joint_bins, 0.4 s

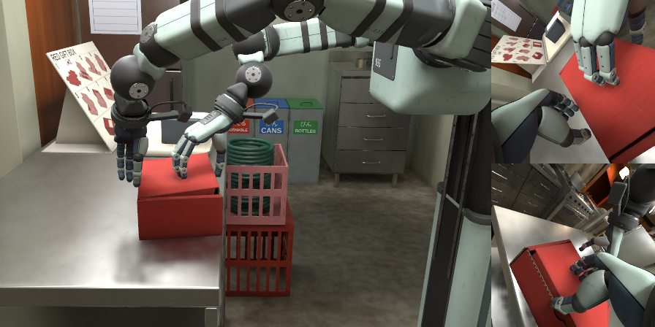R joints 80 4 96 93 70 47 -39, 487 107 942, 9 4 -100, 90 42 10, 57, tips 14 6 105, 17 74 105, 3 76 105, -11 71 103. L joints 107 21 45 66 27 -35 -102, 603 140 941, 3 17 -98, -26 95 16, 35, tips 13 -15 105, 18 -63 106, 3 -63 105, -11 -64 102. Torso joints 777. Base. Camera 435 972 1244, -3 -95 -31, -100 3 2

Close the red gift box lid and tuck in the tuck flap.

139 117 121 113 143 99 142 235 128 122 128 128 132 128 128 132 128 128 132 128 129 129 128 129 128 128 128 118 128 128 128 128 128 128 128 128 128 128 128 128 127 128 128 128
